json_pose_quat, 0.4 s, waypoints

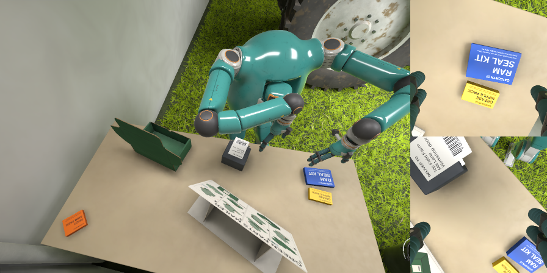R 317 -79 203, 1 0 -100, -43 90 -1, 118, tips 0 -68 146, 12 67 147, -12 67 147. L 442 134 173, 0 1 -100, 16 99 1, 126, tips 0 73 146, 12 -72 147, -12 -72 147. Base. Camera 701 -452 898, -55 10 -83, 18 98 0
{"right": {"position": [0.317, -0.079, 0.203], "rotation": [0.006, -0.222, 0.975, -0.003], "gripper": 0.118, "thumb": [0.000, -0.068, 0.146], "index": [0.012, 0.067, 0.147], "middle": [-0.012, 0.067, 0.147]}, "left": {"position": [0.442, 0.134, 0.173], "rotation": [0.001, 0.078, 0.997, 0.003], "gripper": 0.126, "thumb": [0.000, 0.073, 0.146], "index": [0.012, -0.072, 0.147], "middle": [-0.012, -0.072, 0.147]}, "base": [0.000, 0.000, 0.000]}

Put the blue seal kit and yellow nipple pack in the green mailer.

{"right": {"position": [0.317, -0.080, 0.203], "rotation": [0.007, -0.222, 0.975, -0.002], "gripper": 0.117, "index": [0.012, 0.067, 0.146], "middle": [-0.012, 0.066, 0.146]}, "left": {"position": [0.442, 0.133, 0.173], "rotation": [0.001, 0.078, 0.997, 0.004], "middle": [-0.012, -0.071, 0.147]}, "base": [0.004, 0.024, 0.045]}
